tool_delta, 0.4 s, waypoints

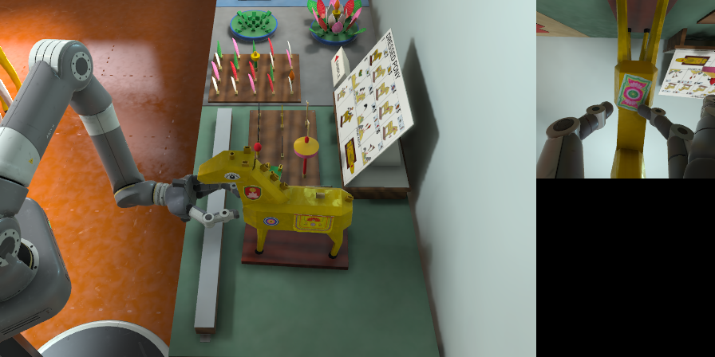R -101 1062 782, 99 0 -16, 16 0 99, 40, tips 0 -33 176, 30 123 159, 0 30 178, -30 125 157. Base. Camera 1266, -1 78 63, 100 1 0

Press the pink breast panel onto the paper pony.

R500503495497500500531t500486500i500502498m500524500r500499500 B500500500
